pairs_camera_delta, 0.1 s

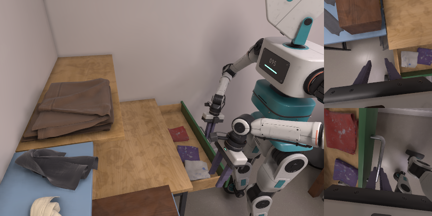R 292 188 1335, -16 92 36, 95 4 32, 12. L 209 271 807, -23 84 50, -24 -54 80, 50. Base. Camera 1575, 3 -83 -55

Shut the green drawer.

R: position x=-23 y=+3 z=-5 rotation rx=-0.6 ry=-0.8 rz=+2.1 grip=-12 | L: position x=-1 y=+1 z=+0 rotation rx=+0.0 ry=+0.1 rz=-0.1
